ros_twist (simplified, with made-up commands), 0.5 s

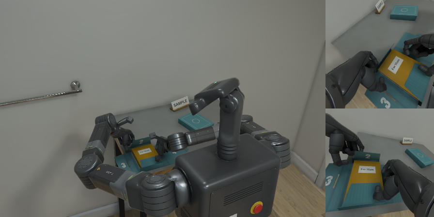R 506 -4 23, 23 32 -92, 89 -46 6, 27, tips 16 18 106, 16 76 108, 6 43 74, -10 40 66, -21 39 59. L 582 82 28, -40 -21 -89, -77 61 20, 27, tips 16 -18 107, 16 -77 108, 6 -44 75, -10 -40 66, -21 -39 59. Base. Camera -581 545 1073, 74 -39 -55, -46 -89 3

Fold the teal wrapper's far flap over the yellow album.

right_twist: {linear: {x: -0.001, y: 0.001, z: 0.021}, angular: {x: 0.00, y: 0.00, z: 0.00}}
right_gripper: {position: 0.029}
right_thumb: {thumb_x: 0.000, thumb_y: 0.000, thumb_z: 0.000}
right_index: {index_x: 0.000, index_y: 0.000, index_z: 0.000}
right_middle: {middle_x: 0.000, middle_y: 0.000, middle_z: 0.000}
right_ring: {ring_x: 0.000, ring_y: 0.000, ring_z: 0.000}
right_little: {little_x: 0.000, little_y: 0.000, little_z: 0.000}
left_twist: {linear: {x: -0.063, y: 0.000, z: -0.001}, angular: {x: 0.00, y: 0.00, z: 0.00}}
left_gripper: {position: 0.027}
left_thumb: {thumb_x: 0.000, thumb_y: 0.000, thumb_z: 0.000}
left_index: {index_x: 0.000, index_y: 0.000, index_z: 0.000}
left_middle: {middle_x: 0.000, middle_y: 0.000, middle_z: 0.000}
left_ring: {ring_x: 0.000, ring_y: 0.000, ring_z: 0.000}
left_little: {little_x: 0.000, little_y: 0.000, little_z: 0.000}
cmd_vel: {linear: {x: 0.000, y: 0.000}, angular: {z: 0.000}}
